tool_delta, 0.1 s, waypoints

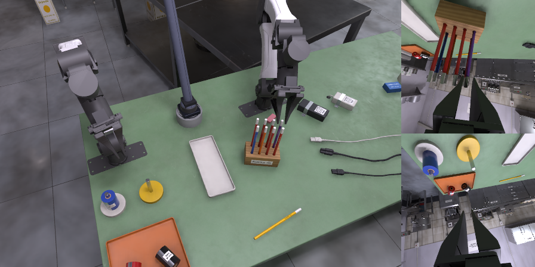R -214 590 407, 42 65 -63, 86 -6 51, 15. L 240 627 550, -5 60 -79, 100 -1 -7, 20. Camera 1620, -1 78 62, 100 1 0

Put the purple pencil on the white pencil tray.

R499500500500501500500 L501500502500500500480
